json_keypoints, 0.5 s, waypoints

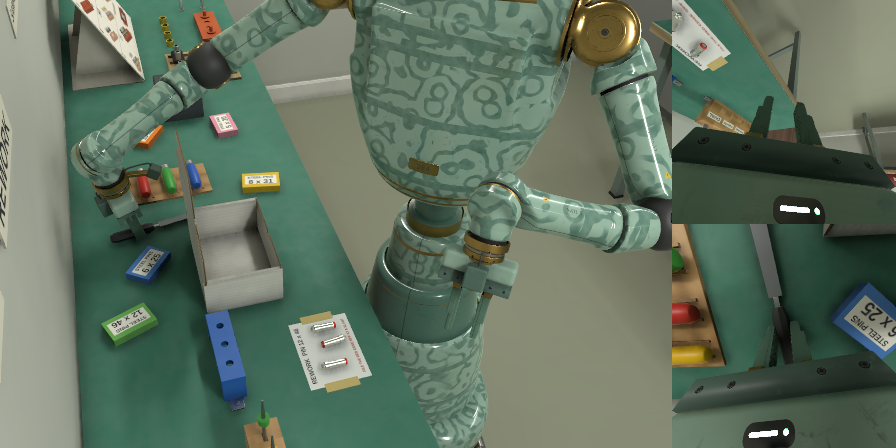R 363 -532 14, -17 12 -98, 58 81 0, 18. L 427 176 146, 42 0 -91, -5 100 -2, 30. Base. Camera 1183 286 984, -69 -31 -65, -43 90 3
{"right": {"points": [383.9, -547.2, 131.1, 352.0, -547.8, 13.9, 374.4, -516.7, 13.9]}, "left": {"points": [376.8, 175.4, 255.5, 425.4, 200.5, 145.8, 428.1, 150.6, 147.0]}, "base": [0.0, 0.0, 0.000]}

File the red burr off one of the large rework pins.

{"right": {"points": [362.6, -560.6, 187.2, 335.7, -557.9, 69.8, 344.9, -540.1, 69.8]}, "left": {"points": [376.9, 175.2, 255.5, 425.5, 200.3, 145.8, 428.2, 150.4, 147.0]}}
